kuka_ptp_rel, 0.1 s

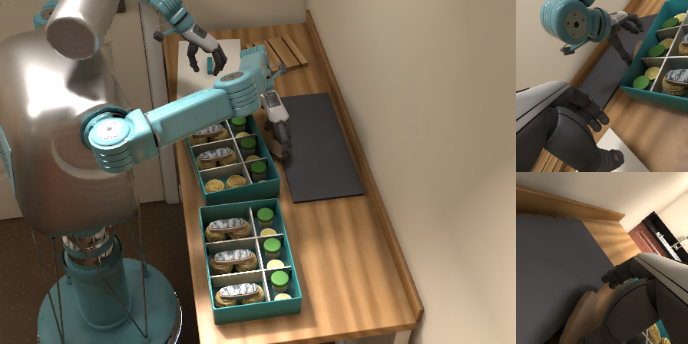R joints 105 2 -117 67 89 -108 150, 533 -134 53, -6 -11 -99, -1 -99 11, 96, tips 16 -12 123, 21 104 125, 4 106 125. L joints 94 55 -82 129 68 -66 41, 447 136 133, 0 0 -100, -79 61 0, 39, tips 15 -20 124, 21 -74 125, 4 -74 126. Torso joints 276. Base. Camera -163 -1390 1386, 32 62 -71, 89 -45 0

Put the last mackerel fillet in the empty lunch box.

R: PTP_REL {A1 -0.32, A2 -0.12, A3 -0.08, A4 -0.27, A5 -0.18, A6 0.17, A7 -0.01}
L: GRIP(39.5)
